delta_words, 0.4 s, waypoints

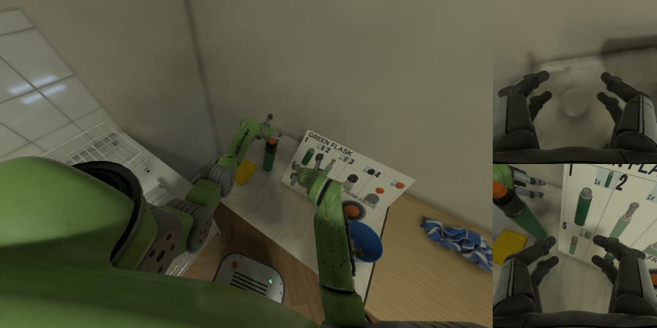R 242 568 356, 15 71 69, 98 0 -22, 55, tips 18 -36 147, 18 35 146, -18 36 146, -18 -36 146. L 150 664 677, 57 65 51, 67 0 -74, 78, tips 19 47 147, 18 -47 147, -18 -47 146, -18 47 147. Base. Camera 780, 0 82 57, 100 0 0

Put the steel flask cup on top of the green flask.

R away 1 tipaway 0 open 1t500500500i500500500m500499501r500500500 L down 4 open 1t500500500i500500500m500500500r500500500 B500500500
